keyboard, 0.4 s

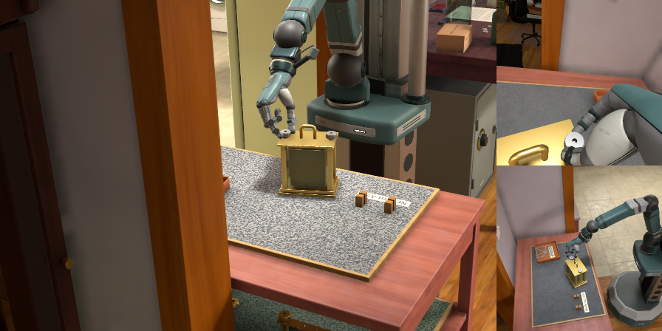R 47 737 1719, 31 89 -34, -84 9 -53, 8, tips 15 30 124, 15 63 125, 6 44 70. Base. Camera 897, -2 43 90, 100 5 0

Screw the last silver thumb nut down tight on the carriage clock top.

> f1 w1 k13 e11 l7 x8 middle 0 0 -3
